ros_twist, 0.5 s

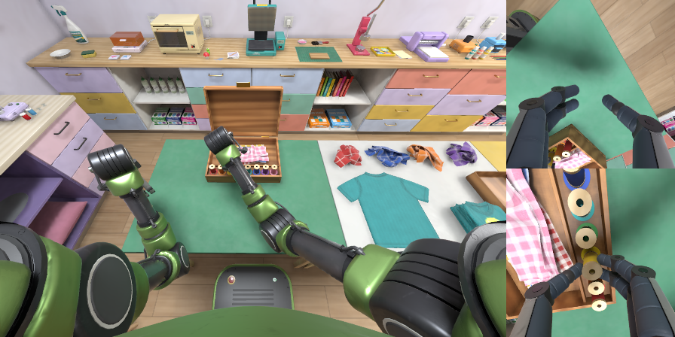R 569 107 891, -3 1 -100, -100 8 3, 17, tips 0 -17 145, 12 17 146, -12 15 146. L 414 403 962, 0 0 -100, 67 74 0, 33, tips 0 26 145, 12 -25 146, -12 -24 146. Base. Head 0 55. Camera 106 2 1533, 57 0 -82, 0 -100 0

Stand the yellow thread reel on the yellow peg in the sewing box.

right_twist: {linear: {x: 0.000, y: 0.000, z: -0.022}, angular: {x: 0.00, y: 0.00, z: 0.00}}
right_gripper: {position: 0.001}
right_thumb: {thumb_x: 0.000, thumb_y: 0.000, thumb_z: 0.000}
right_index: {index_x: 0.000, index_y: 0.000, index_z: 0.000}
right_middle: {middle_x: 0.000, middle_y: 0.000, middle_z: 0.000}
left_twist: {linear: {x: 0.000, y: 0.000, z: 0.000}, angular: {x: 0.00, y: 0.00, z: 0.00}}
left_gripper: {position: 0.033}
left_thumb: {thumb_x: 0.000, thumb_y: 0.000, thumb_z: 0.000}
left_index: {index_x: 0.000, index_y: 0.000, index_z: 0.000}
left_middle: {middle_x: 0.000, middle_y: 0.000, middle_z: 0.000}
cmd_vel: {linear: {x: 0.000, y: 0.000}, angular: {z: 0.000}}
head: {pan: 0.00, tilt: 0.00}
